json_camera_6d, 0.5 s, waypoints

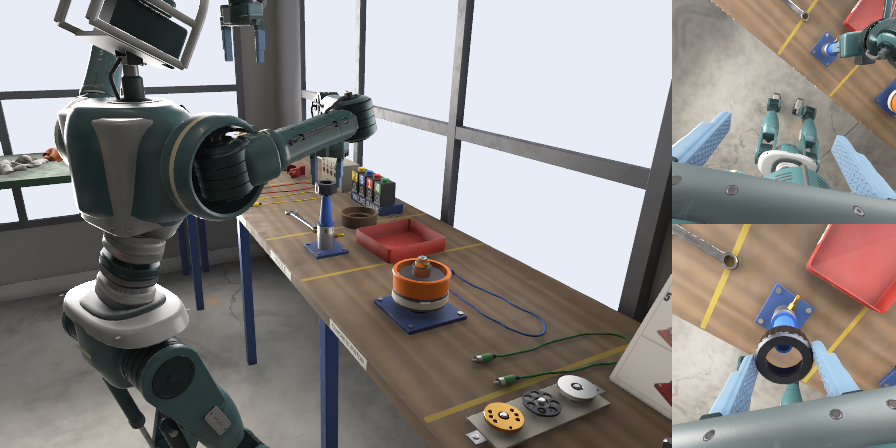R -26 -117 1354, -2 94 34, 94 13 -31, 59. L -231 -419 1233, 0 94 35, 76 23 -61, 110. Base. Camera 568, 0 -94 -35
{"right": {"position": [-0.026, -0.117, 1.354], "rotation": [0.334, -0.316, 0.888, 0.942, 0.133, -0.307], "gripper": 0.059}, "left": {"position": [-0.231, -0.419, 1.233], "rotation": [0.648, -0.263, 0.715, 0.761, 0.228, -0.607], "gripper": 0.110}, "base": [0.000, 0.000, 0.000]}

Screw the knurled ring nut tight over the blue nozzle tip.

{"right": {"position": [-0.027, -0.077, 1.367], "rotation": [0.335, -0.327, 0.884, 0.942, 0.131, -0.308], "gripper": 0.053}, "left": {"position": [-0.231, -0.419, 1.233], "rotation": [0.648, -0.263, 0.715, 0.762, 0.228, -0.607], "gripper": 0.110}, "base": [0.000, 0.000, 0.000]}
